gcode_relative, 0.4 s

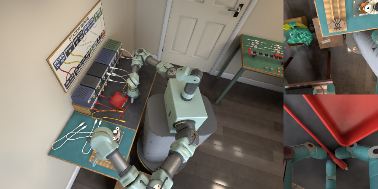R 318 -246 -1, 0 0 -100, -13 -99 0, 16, tips 0 -16 132, 14 9 132, -13 8 132. L 458 282 310, 0 0 -100, 0 -100 0, 142, tips 0 82 147, 71 -41 147, -71 -41 147. Base. Camera 352 508 1190, -8 -55 -83, -100 6 5

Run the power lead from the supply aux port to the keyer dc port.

T1 G91 G1 X0.0 Y0.0 Z0.0 A0.0 B0.0 C0.0 S9.2
T1 M100 (thumb) 0.0 5.5 0.4
T1 M100 (index) 0.1 -0.7 0.5
T1 M100 (middle) 0.0 -0.8 0.4
